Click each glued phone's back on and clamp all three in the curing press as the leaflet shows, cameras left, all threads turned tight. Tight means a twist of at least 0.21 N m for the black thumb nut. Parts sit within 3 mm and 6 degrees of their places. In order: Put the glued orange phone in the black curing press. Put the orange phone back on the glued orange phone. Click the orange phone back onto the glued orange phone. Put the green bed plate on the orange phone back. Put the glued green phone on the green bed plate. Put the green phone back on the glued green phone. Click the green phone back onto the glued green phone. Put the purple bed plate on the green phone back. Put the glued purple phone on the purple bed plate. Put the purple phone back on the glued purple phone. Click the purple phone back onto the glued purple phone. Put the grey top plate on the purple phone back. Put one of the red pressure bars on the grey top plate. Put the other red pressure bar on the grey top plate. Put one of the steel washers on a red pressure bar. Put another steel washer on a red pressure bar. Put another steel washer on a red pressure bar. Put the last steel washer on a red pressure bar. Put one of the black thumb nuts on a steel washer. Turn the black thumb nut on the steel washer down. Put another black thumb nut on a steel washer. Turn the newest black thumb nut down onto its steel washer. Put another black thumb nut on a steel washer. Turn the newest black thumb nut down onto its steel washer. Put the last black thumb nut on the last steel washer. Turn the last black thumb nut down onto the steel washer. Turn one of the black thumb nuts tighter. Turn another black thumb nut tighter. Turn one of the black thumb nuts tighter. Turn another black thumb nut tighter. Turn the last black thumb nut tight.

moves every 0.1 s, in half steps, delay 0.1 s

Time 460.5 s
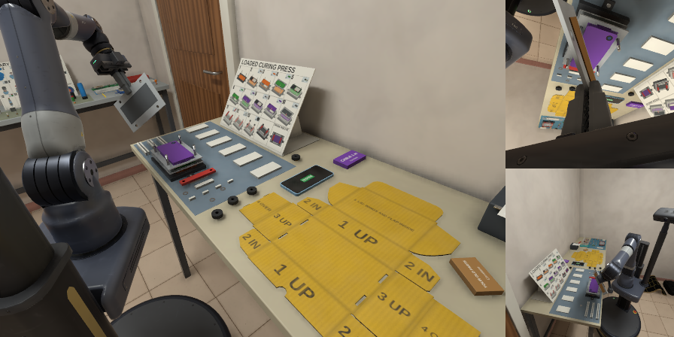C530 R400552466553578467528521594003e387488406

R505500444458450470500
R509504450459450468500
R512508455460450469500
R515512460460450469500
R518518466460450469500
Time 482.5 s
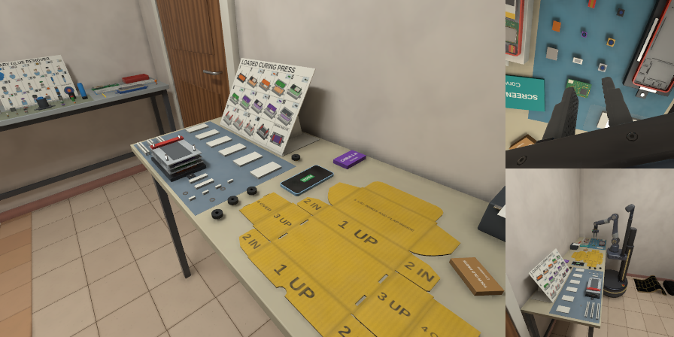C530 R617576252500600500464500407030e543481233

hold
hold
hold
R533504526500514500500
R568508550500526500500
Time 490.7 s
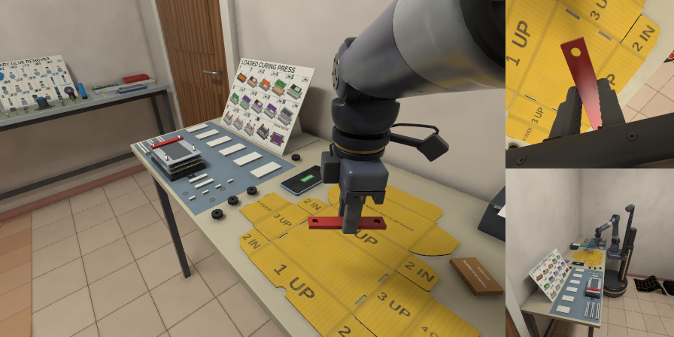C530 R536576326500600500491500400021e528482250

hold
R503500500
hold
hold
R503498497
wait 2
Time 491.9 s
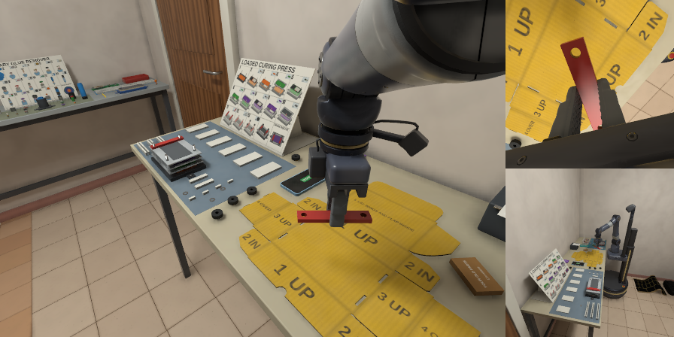C530 R530576332500600501491501400021e523482255

B490553499
B491548500
B493538500
R503498497 B495524500
B498509500
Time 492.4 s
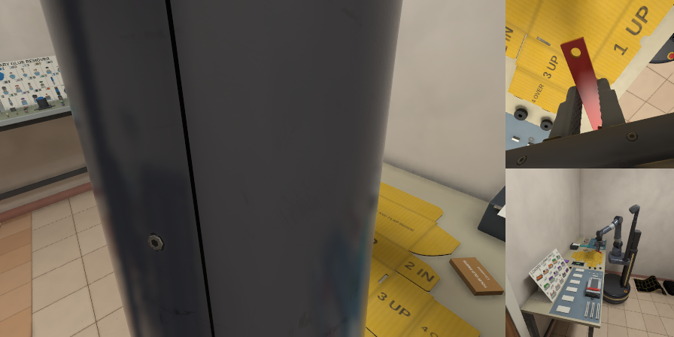C530 R511576350500600500491500400021e504482272

B500506500
B500513499
B499524499
B498533500
B497541500
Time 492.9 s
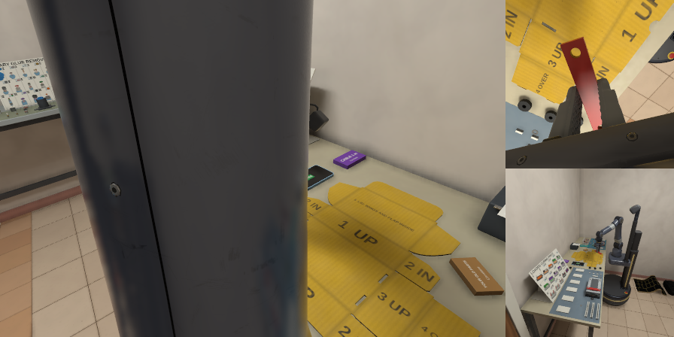C530 R506576356500600500491500400021e498482278

B497547499
B497554499
B497559499
B496564499
B496567499
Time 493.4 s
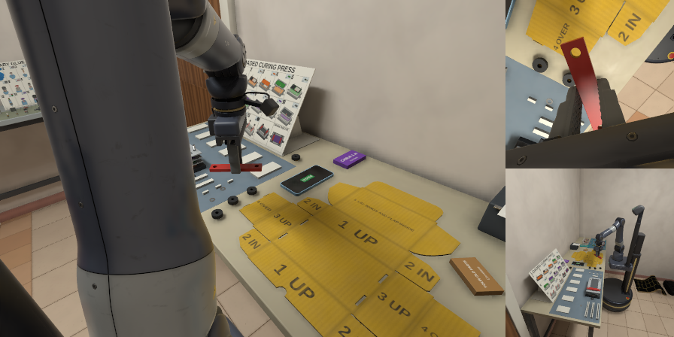C530 R488576377500600500490500400021e481482299

B496569499
B496568498
B496569498
B496568499
B496564499
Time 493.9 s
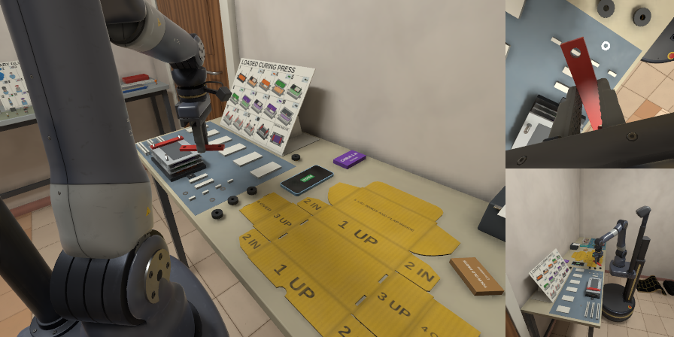C530 R464576406500600500490500401021e457482327

B497559499
B497555499
B497548499
B497541499
B498533500
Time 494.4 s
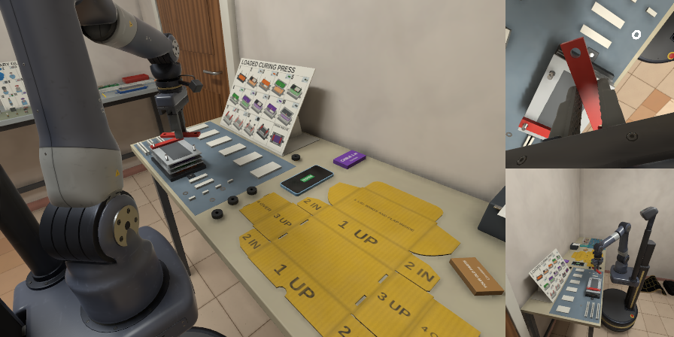C530 R445576429500600500490500401021e437482351

B499524500
B499515500
B500507500
hold
hold
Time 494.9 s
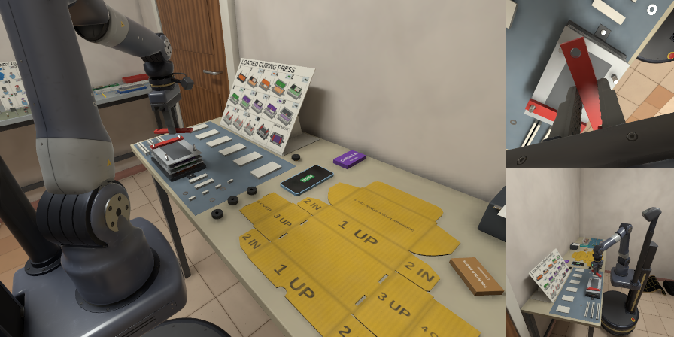C530 R439576436500600500490500401021e429482360

hold
hold
R501502498500466500500
R503502497500434500500
R503504497500422500500
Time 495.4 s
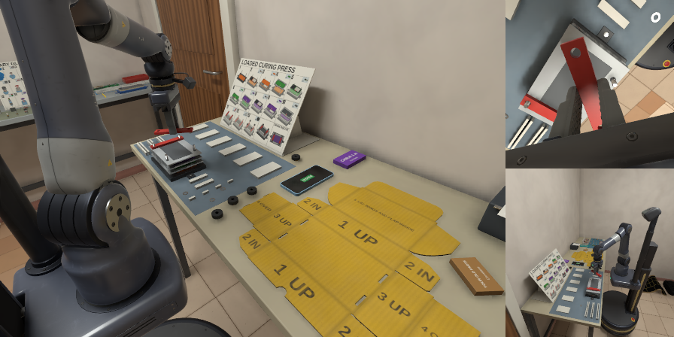C530 R439576436500600500507500400021e429482360

R501504498500420500500
R501504498500420500500
R501504498500422500500
R501504496500420500500
R503504497500420500500
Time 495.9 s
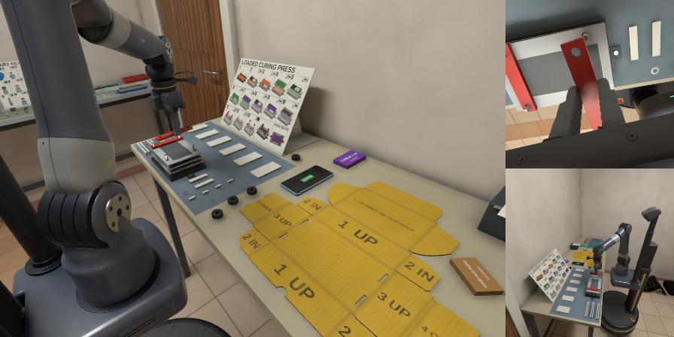C530 R439578436500600500572500431021e429483361

R501502498502420501500
R501504498502422501500
R501504498500422500500
R501504498500420500500
R501504498500420500500
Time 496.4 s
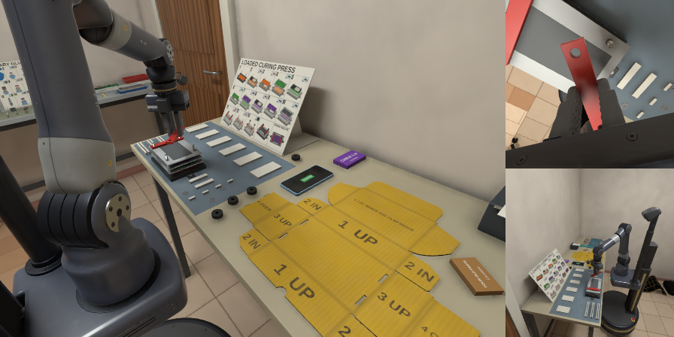C530 R439579436500600500600500500021e429483362

R503504497501422498500
R501504496501420498500
R500504497500420500500
R501504498500420500500
R501504498500420500500
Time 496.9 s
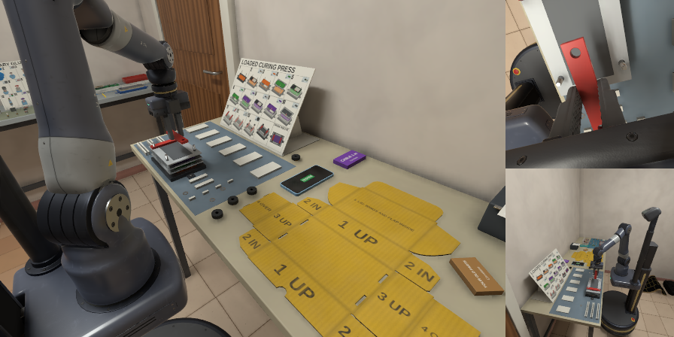C530 R439580436500600500578500562021e429483362

R503504497500422500500
R501504498500420500500
R501504498500420500500
R500504497500420500500
R500506497500422500500
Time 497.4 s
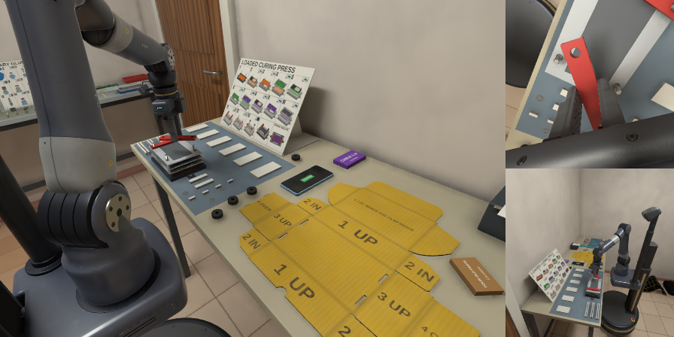C530 R440582436501600500507500600021e430483363

R501508498500420500500
R503518497500422500500
R503526497500430500500
R501518498500458500500
R501504498502486501500
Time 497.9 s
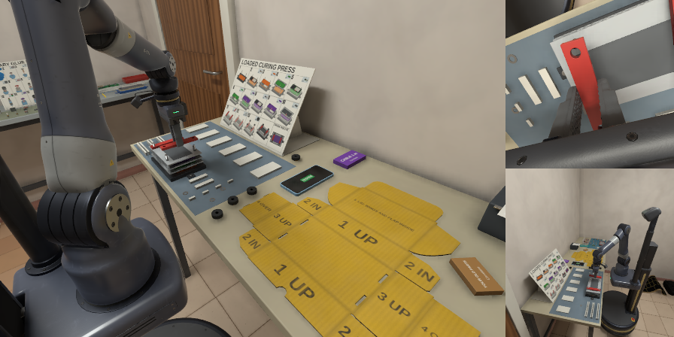C530 R440587436501600499443501582021e430484365

hold
R500498497
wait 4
R500498497
hold
hold
hold
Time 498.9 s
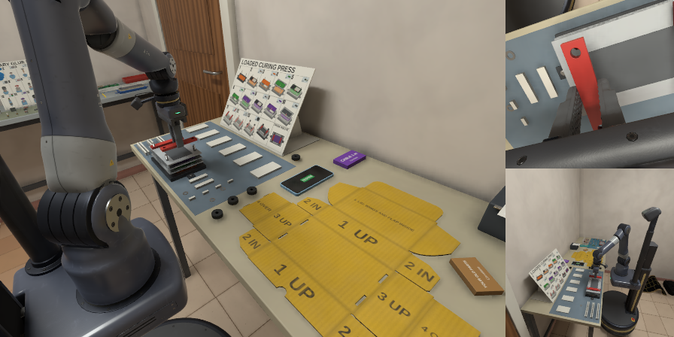C530 R440587436500600500441500581021e430484365

R500512497500500503500
R498526496
R498524496500500503500
R500514497
R501506498
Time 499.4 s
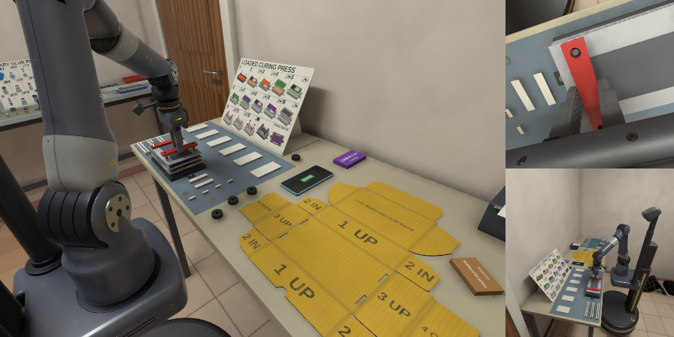C530 R439591435498600500441499581021e430484367

hold
hold
hold
R500508497
R500516497
R500518497
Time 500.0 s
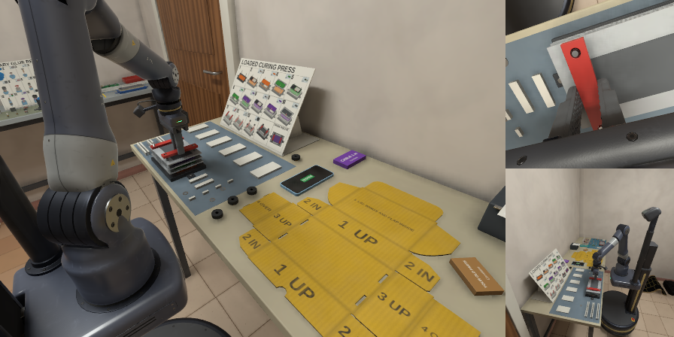C530 R439593435498600500441499581021e431485368

R501514498
hold
R500508497
hold
hold
R503504497
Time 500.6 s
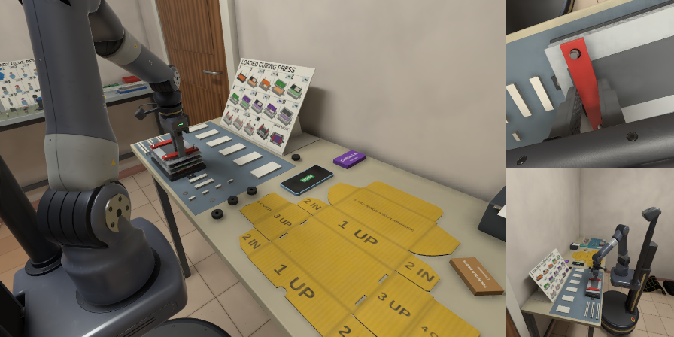C530 R439595435498600500441499581021e431485369

R505502497
R500502497
R494502498500498500500
hold
R500504497
hold
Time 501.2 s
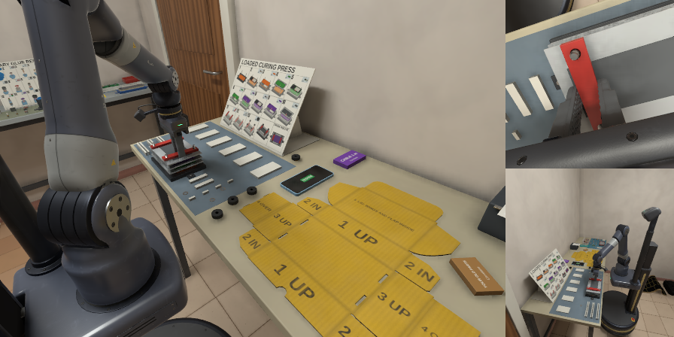C530 R439595435499600501440499580021e430485369

hold
R501502496
R500502494
R500502497
R500502503
R500502500
hold
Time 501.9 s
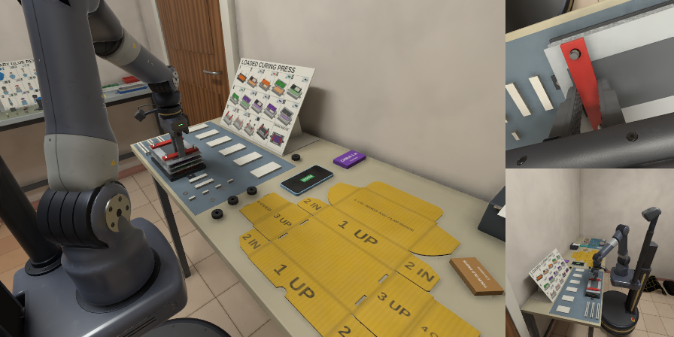C530 R439595435499600500440499580021e431485369

R500502497
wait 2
R501502496
R502502494
R500502497
R496502502
R497502500
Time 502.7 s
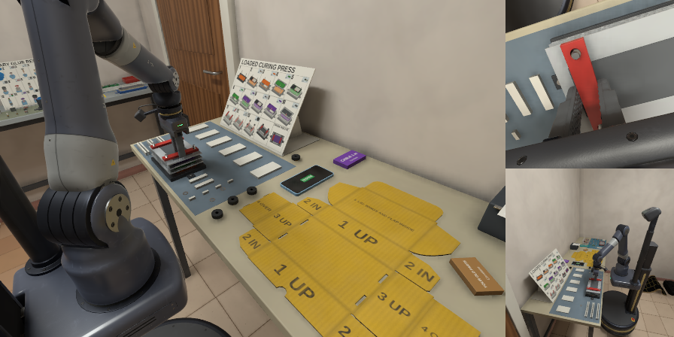C530 R439595435499600501440499580021e431485369

R500502497
hold
hold
R503502500
hold
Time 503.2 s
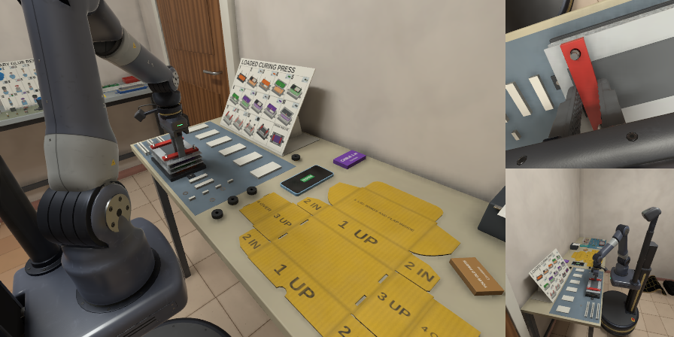C530 R439595435499600501440499580021e431485369

R500502497
R495502493
R497502495
R500502497
hold
hold
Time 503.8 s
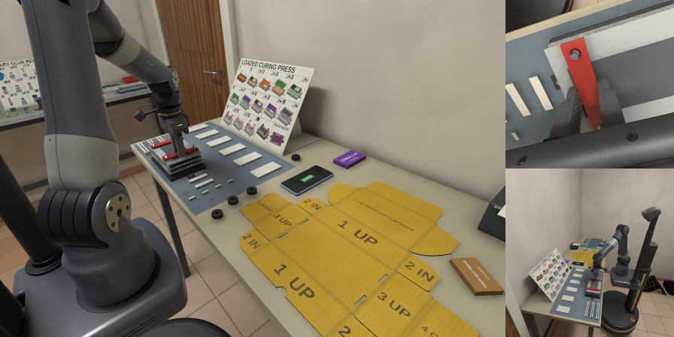C530 R439595435499600501440499580021e431485369

R501500498500500503510
R501498498500500503509
hold
hold
hold
hold
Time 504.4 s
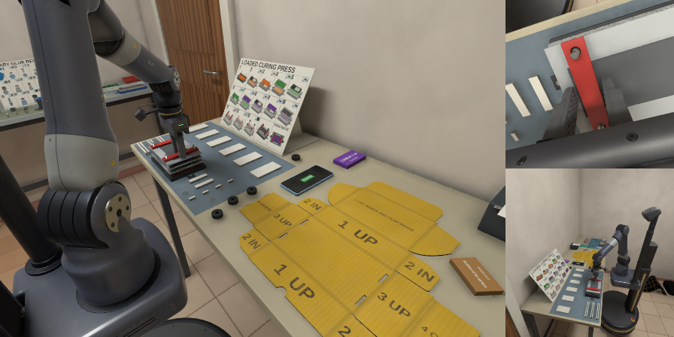C530 R439595435498600501440498580030e431485369

hold
R501458493500502497500
R504426483498504496500
R507450451498506496500
R513498422500506497496
R513522407500506500500
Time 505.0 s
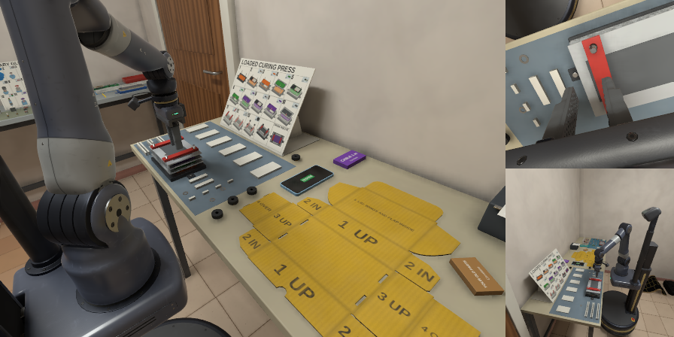C530 R440586428501600500443500582030e430482360

R513528407500506500500
R513532407500506500500
R512538411
R509552437500502500500
R506562468498502499500
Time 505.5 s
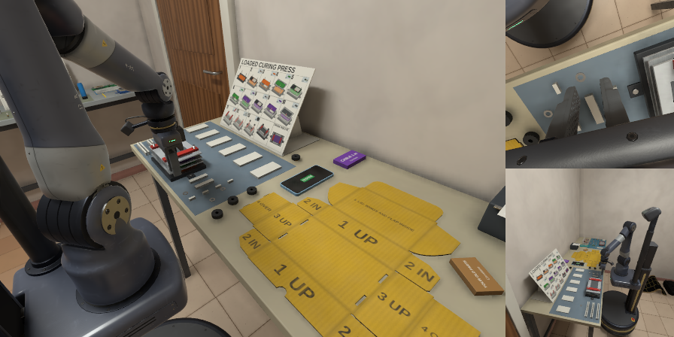C530 R443594406500600501446500584026e428480344

R502544488
hold
hold
R501498498
hold
hold
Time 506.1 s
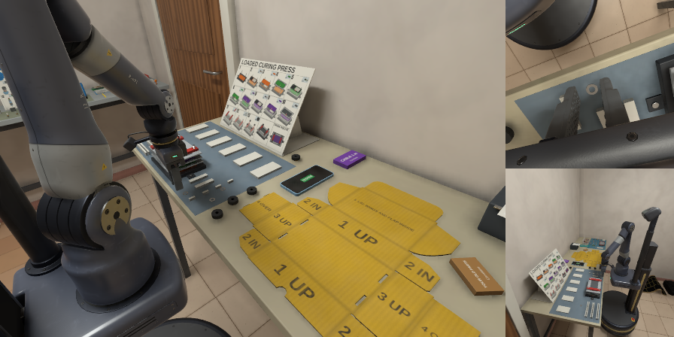C530 R443603402501600500447501585026e429480349

R503500500
hold
hold
R500500500
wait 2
R513510506500500500497
R524520512
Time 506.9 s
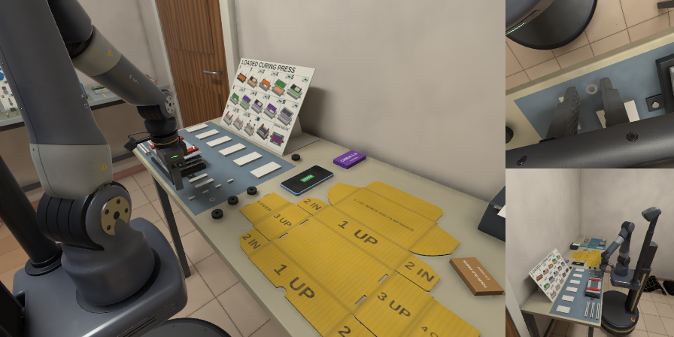C530 R444603402501600500447501585026e429480349

R519522508
R507518501
R501516498
R500516500
R500516500
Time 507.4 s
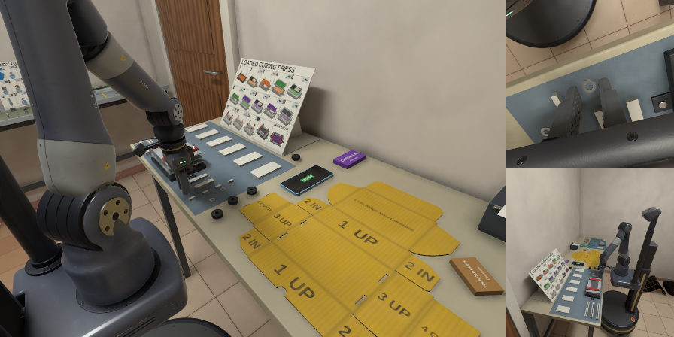C530 R447609404501600500447501585023e432482357

R500514497
R501510498
hold
R501504498500500500496
hold
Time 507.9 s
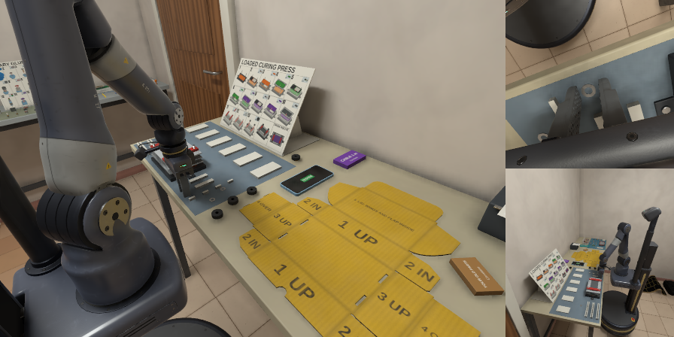C530 R447611404501600500447500585023e433482359

R500504497500500500496
hold
R500504497500500500496
hold
R501504498500500500496
hold
R501504498500502500496
hold
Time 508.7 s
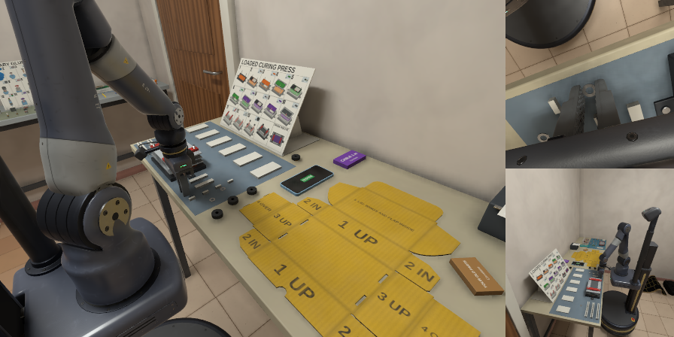C530 R447611404500600500447500585015e433482359

R500504497500500500500
R500496497500500500490
R500462500
R497420503
R487406515
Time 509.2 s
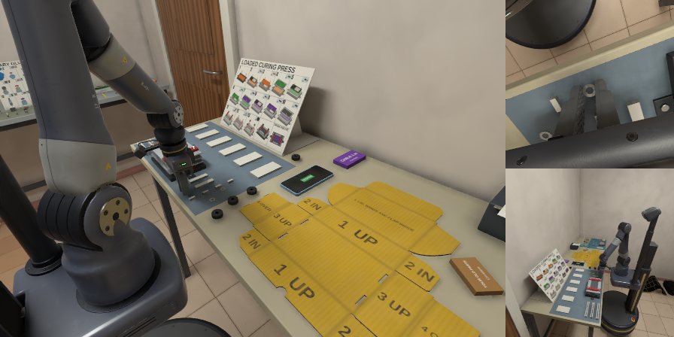C530 R447608404500600500447500585014e432482356

R476410532
R463434553
R450458568
R443480577
R440492583
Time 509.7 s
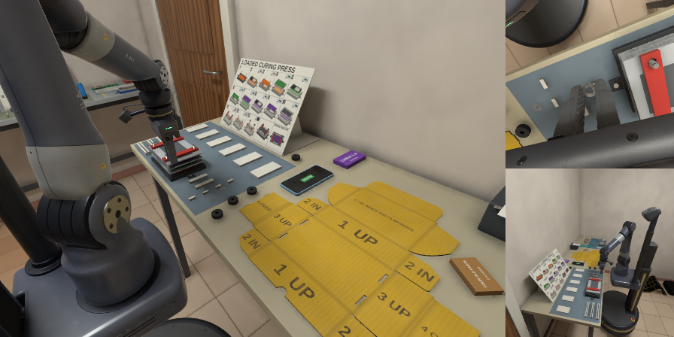C530 R439588415501600500447500585014e428480347

R440498583
R442500582
R443498580
R443498580
R442498582
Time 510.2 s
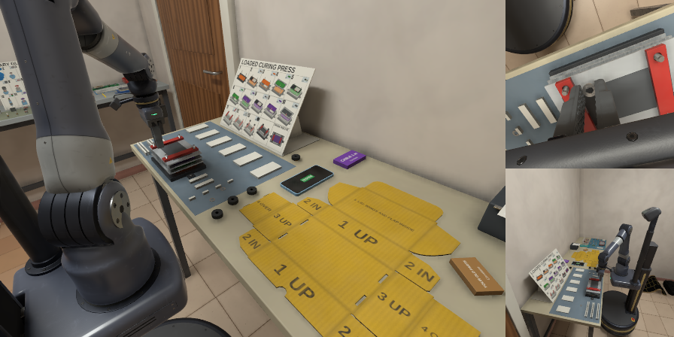C530 R423586438501600500447501585014e425484366

R445498574
R467498545
hold
hold
hold
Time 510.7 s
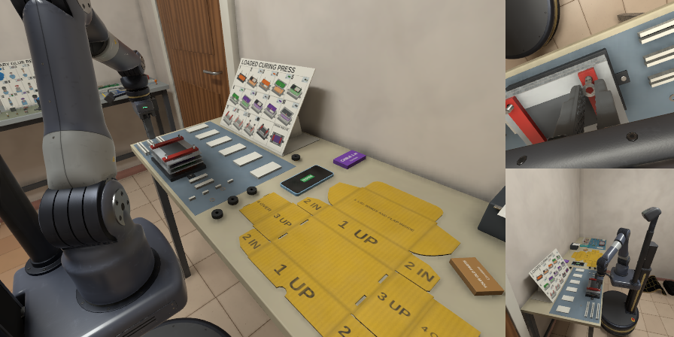C530 R412586453501600500447500585014e421489379

R501514498500500500505
R501528498
R503526497
R501514496
R500506497
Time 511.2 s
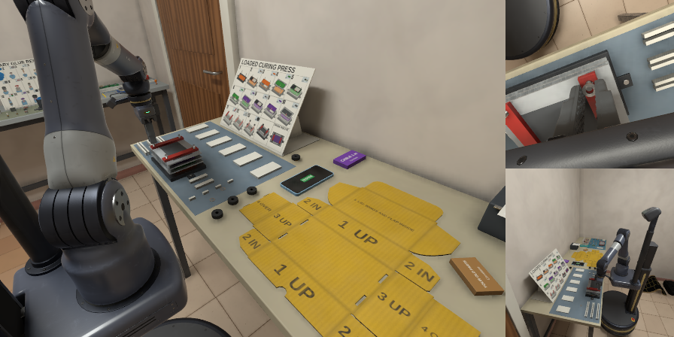C530 R413590453500600500447500585015e421490380

hold
hold
R501506498
R501514498
hold
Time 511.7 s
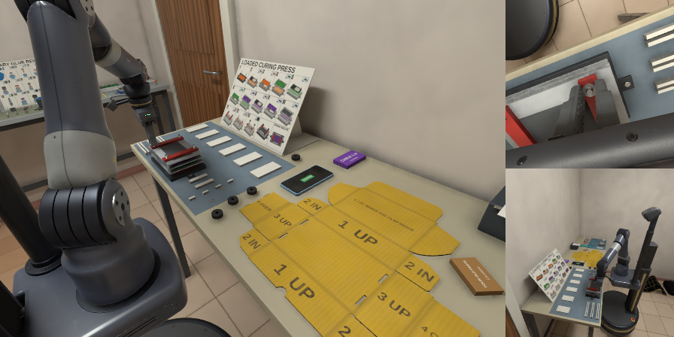C530 R413592453500600500447500585015e421491381

hold
hold
hold
R501500498500500500510
R501500498500500500507
hold
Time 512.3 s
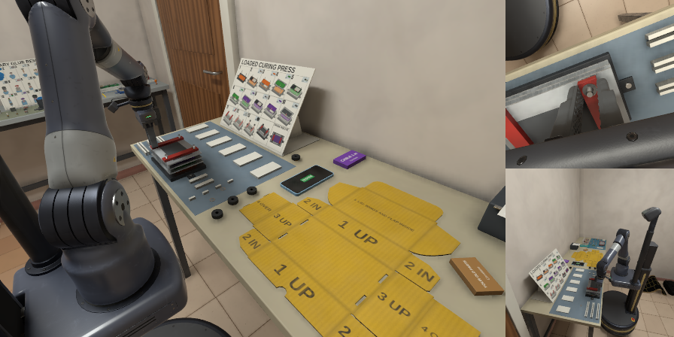C530 R413593453500600500447500585022e421491382

hold
R501492498
R500460503
R501434514
R504458545500502500500
R505500578500502500504
